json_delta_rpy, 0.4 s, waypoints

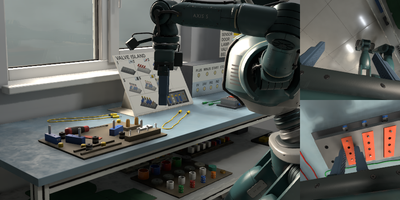R -23 -786 57, 0 0 -100, 64 77 0, 21. L 348 370 259, 0 0 -100, 0 -100 0, 110. Base. Camera 300 1456 475, 7 -98 -21, -100 -8 1

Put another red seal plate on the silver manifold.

{"right": {"position": {"x": 1.0, "y": 0.1, "z": -3.4}, "grip": 0.00}, "left": {"position": {"x": 0.1, "y": -0.2, "z": 0.1}}, "base": {"forward": -0.2, "left": -0.2, "turn_left": 0.0}}
